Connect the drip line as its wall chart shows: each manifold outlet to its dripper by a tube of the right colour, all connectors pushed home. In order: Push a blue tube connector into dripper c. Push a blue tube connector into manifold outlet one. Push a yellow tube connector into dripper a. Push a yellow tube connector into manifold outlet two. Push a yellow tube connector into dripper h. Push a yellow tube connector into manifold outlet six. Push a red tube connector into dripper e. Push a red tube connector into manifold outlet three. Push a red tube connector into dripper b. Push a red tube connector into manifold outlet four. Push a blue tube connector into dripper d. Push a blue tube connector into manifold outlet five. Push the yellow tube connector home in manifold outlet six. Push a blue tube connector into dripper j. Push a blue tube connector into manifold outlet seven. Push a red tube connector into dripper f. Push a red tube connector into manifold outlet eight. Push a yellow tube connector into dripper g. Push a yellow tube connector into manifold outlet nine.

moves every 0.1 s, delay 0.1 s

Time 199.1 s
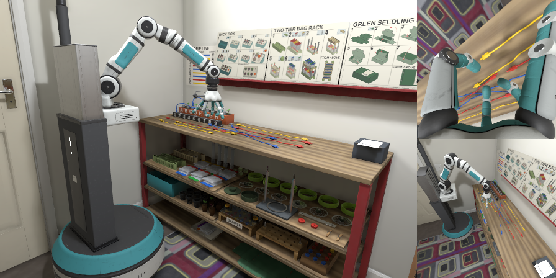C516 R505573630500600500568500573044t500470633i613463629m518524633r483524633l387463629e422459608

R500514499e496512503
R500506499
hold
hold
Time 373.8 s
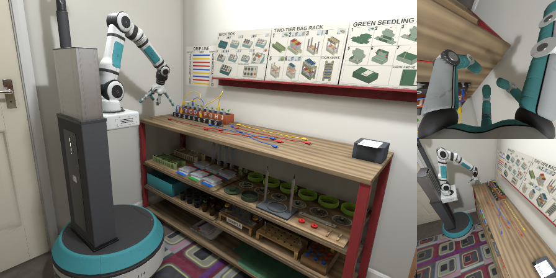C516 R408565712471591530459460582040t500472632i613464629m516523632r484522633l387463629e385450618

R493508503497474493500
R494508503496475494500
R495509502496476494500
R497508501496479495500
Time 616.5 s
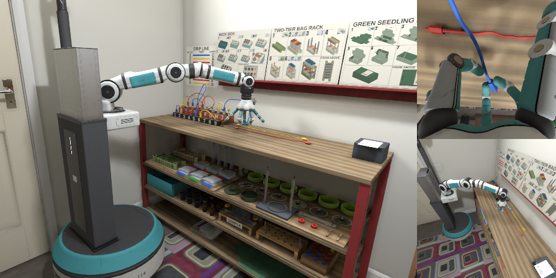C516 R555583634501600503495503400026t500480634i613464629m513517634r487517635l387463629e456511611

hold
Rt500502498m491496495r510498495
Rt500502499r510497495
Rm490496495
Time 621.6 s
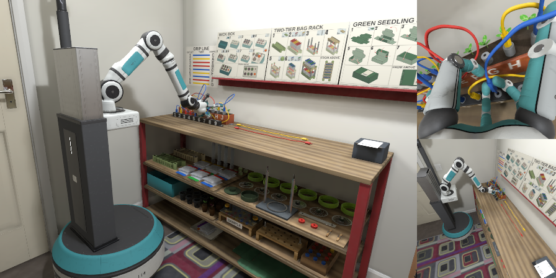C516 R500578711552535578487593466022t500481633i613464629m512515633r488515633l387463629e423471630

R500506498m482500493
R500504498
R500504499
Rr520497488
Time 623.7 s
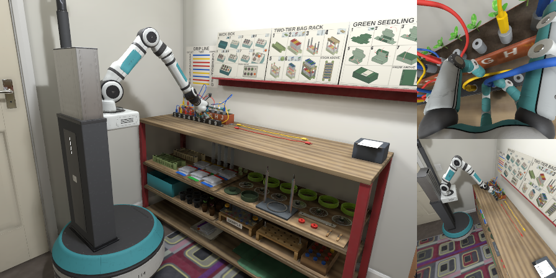C516 R499582709543563564473577442020t500482632i613464629m512515632r489513631l387463629e418466628

R499507500
R501507500m479503493r519504493
R502507498
R501507496
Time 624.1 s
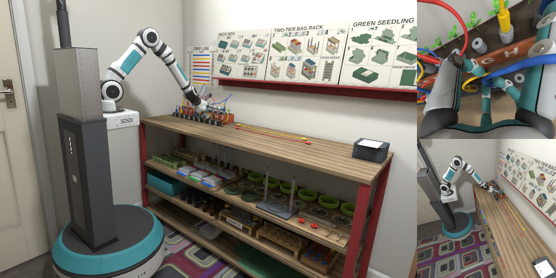C516 R499583710543564564473577442020t500481633i613464629m512514632r489513630l387463629e418467629

Rr520505494l500501500
R499506498m479504494r520506495
Rm479505494l501501501
Rr520507495
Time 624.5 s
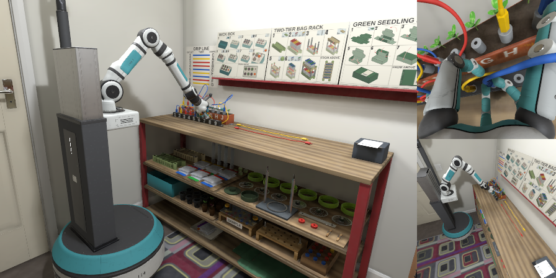C516 R499583710543564564473577442020t500481632i613464629m512514632r489513630l387463629e419467629

Rm478505494r520507496
Rt500501500
Rm478506494r520508496
Rm478506494r520508496
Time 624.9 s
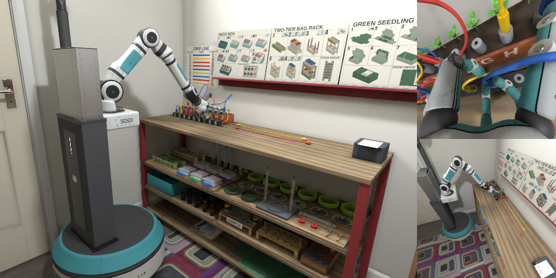C516 R499583710543564564473577442020t500482632i613464629m511514632r489513631l388463629e419467629

Rt500498500m479508494r519510496
R500505498t500493501m482511495r517514497
R500503498t500489500m484516495r514518497
R500501497t500486500m488519495r511522497l499500500
R499501497t500492500m489518496r509521498
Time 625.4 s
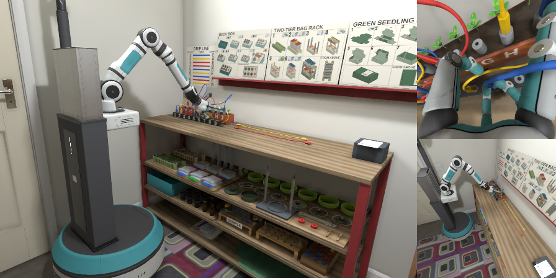C516 R499582710543564564473577442033t500473633i613464629m512521632r488520631l388464629e418466628

R499502495t500497500m489515496r509519498
R498503493t500501500m489514497r509517498
Rr507514499l499499498
R497504492m490510497r507512499
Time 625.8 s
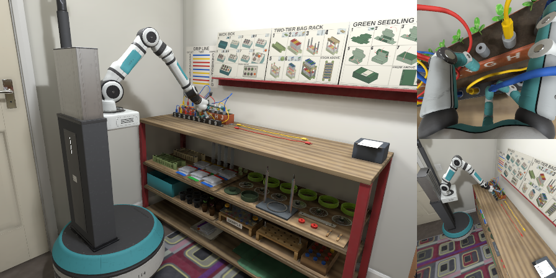C516 R499580711543563565474577442048t500468633i613464629m513529631r487529631l388464630e418466628

R497504492m491509498r506510500l497498497
Rr506509500l495497495
R497503492m492507498r505508500
Rm493504498r506506499l498499497
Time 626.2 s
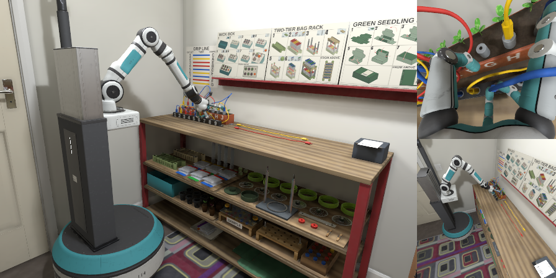C516 R499581710543563564473577442054t500468633i613464629m512534632r486534633l387463628e417466628

R501500498m503496501r501497500
Rm509491503r495491501l500500499
Rm509491502r494491501l498500498
Rr495493500l496500496
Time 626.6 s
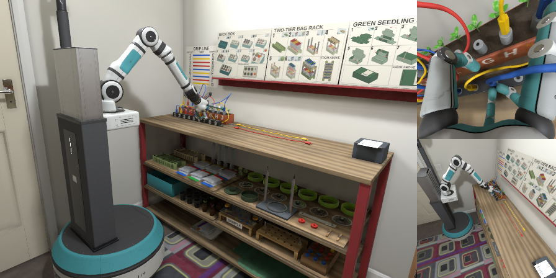C516 R498581709543564564473576442050t500468633i613464629m513531632r487532633l389463630e417466628

Rm504496500r495495500
hold
Rl496499495
Rl495499494
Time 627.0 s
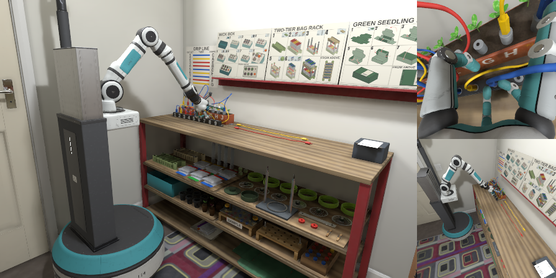C516 R499581709543564564473576441047t500468633i613464629m518526633r481526633l388464630e417466628

R501499499l495499494
R501496499503501500500l495499494
R502493500506502500500l496499494
R503490499509504500500l497499496
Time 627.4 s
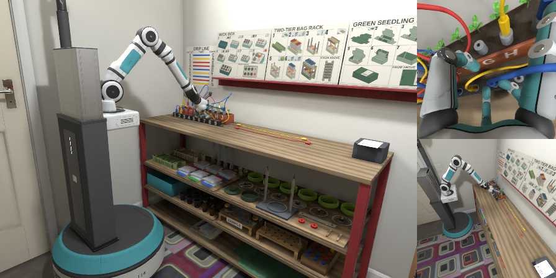C516 R499580709544562565472578444047t500468633i613464629m518526633r481526633l387464629e417465627

R503488499510504500500t500501500m499498500r502498500l500499499
R502491499507503500500t500505500m497496500r503496500l500499500
Rt500508500m497496500r503496500
R501499499501500500500t500508500m497496500r503496500
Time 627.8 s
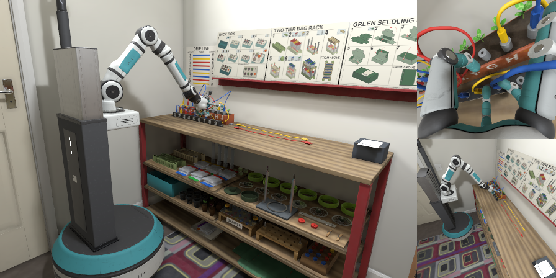C516 R500576710547555569470584454041t500471633i613464629m517523633r483523633l389464631e417465626

R501500499m497496500r503496500
Rt500502499m499498499r501498499
R500501498t500505496i498500502m497496497r503496497l502501502
R500503498t500503500i500500499m498498500r502498500l500501500
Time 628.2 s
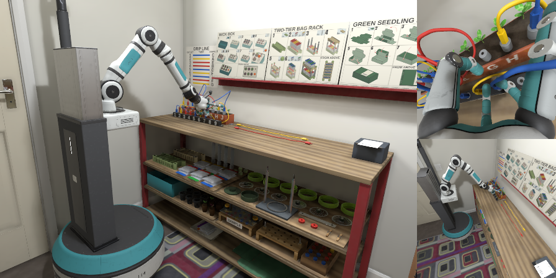C516 R500576710547554570470584455031t500478632i613464629m514519632r486519632l387463629e417465626

R500505498t500503501i500500499m497496501r504495501
R500506497t500502502r502497501l499500499
R500507497t500504500m498496500r503496500
R500507497t500504500m497496500r503496500
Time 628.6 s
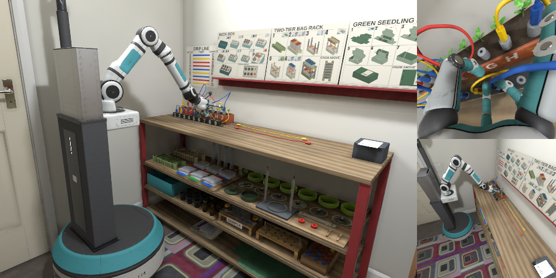C516 R499578709547555570470584455021t500482633i612464629m511515633r489515633l388464630e418466627

R500507497t500503498i500500501m498497498r502497498l501500501
R499507497t500508494i498500502m495494495r505494495l505501504
R499508498t500510492i494502505m493493493r507493493l506502505
R500509498t500507496i494502505m494496496r506496496l506502505
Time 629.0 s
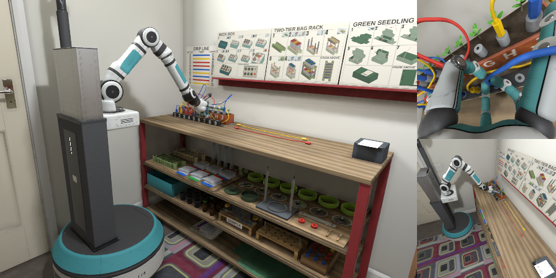C516 R499580709547554570470584455008t500489628i611464630m510508630r491508629l390464632e419467628

R500509498t500502500i494502505m495499499r505499499l506502505
R500509497t500491508i504499497m500506506r499507506l494498495
R500511498t500490509i506498495m499509507r498509508l491498492
R500511498t500492506m499511507r498511508l491498492
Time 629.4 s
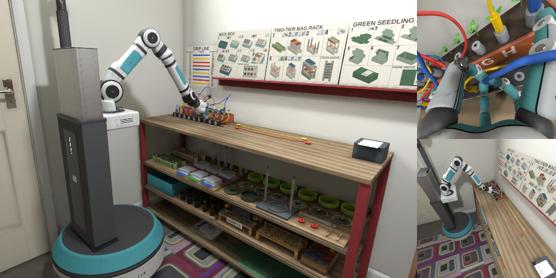C516 R499582709547554570470584455006t500488631i609465633m510504629r490504628l390464632e420468628

R500510498t500499500m498512506r500512507l495499495
Rm498513507r500513508l497499497
Rm498515507r501515508l501500501
Rm498516508r501516509
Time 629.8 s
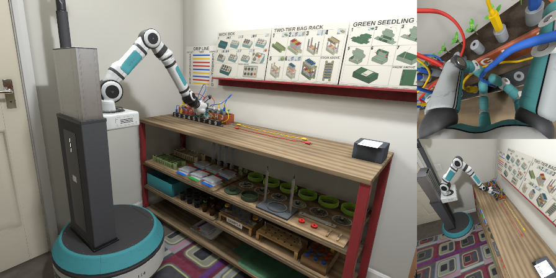C516 R499583709547554570470584455009t500485633i612464629m510505630r489504629l384463626e420468629

Rt500501500m498517508r501517509l503501502
Rm497518508r502518510
Rm499517508r502519509
Rm499518508r502520509l499500500
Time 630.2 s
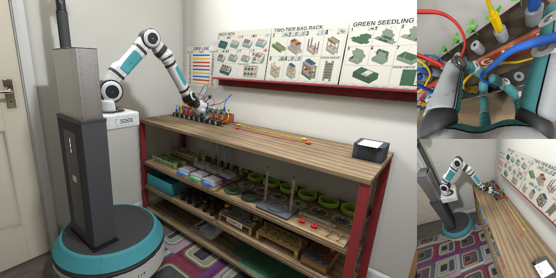C516 R499582709547554570470584455009t500486633i612464629m510506631r489505630l388464629e420468628

Rm499519508r502521509l500500501
Rm498519508r503522510l500500501
Rm498520508r503522510
Rm497520508r503523510
